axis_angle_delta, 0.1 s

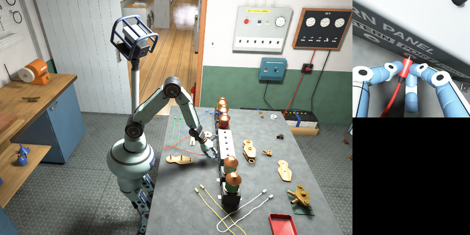R 524 10 49, 58 -8 -81, -6 -100 5, 6, tips 0 -22 146, 6 1 147, -4 2 147. Base. Camera 352 -1206 1196, -7 82 -57, 100 9 1

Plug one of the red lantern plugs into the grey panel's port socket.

position: 0.2 0.0 0.0; rotation: 0.06 -0.44 -0.89 0.2; gripper: 2.1; thumb: 0.0 2.0 -1.0; index: -3.0 -1.4 -2.4; middle: 2.7 -1.5 -2.3
base: 0.0 0.0 0.0
